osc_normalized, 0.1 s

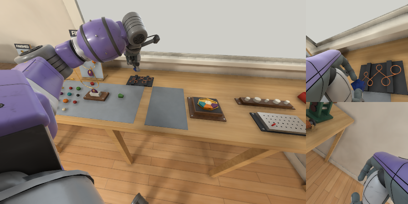R 506 -506 166, 0 0 -100, 56 -83 0, 16, tips 17 25 107, 17 69 108, 6 43 74, -10 40 66. L 490 446 124, 0 0 -100, -42 -91 0, 11, tips 17 -28 107, 18 -64 108, 6 -45 63, -10 -42 56. Base. Head 40 46. Camera 161 52 393, 54 45 -71, 64 -77 0

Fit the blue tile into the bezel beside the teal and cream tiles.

[0.000, 0.000, 0.000, 0.000, 0.000, 0.000, 0.65, 0.000, 0.000, 0.000, 0.000, 0.000, 0.000, 0.000, 0.000, 0.000, 0.000, 0.000, 0.000, 0.075, -0.164, 0.000, 0.003, -0.002, 0.045, 1.00, 0.000, 0.000, 0.000, 0.000, 0.000, 0.000, 0.000, 0.000, 0.000, 0.000, 0.000, 0.000, 0.000, 0.000, 0.000, 0.000, 0.000]
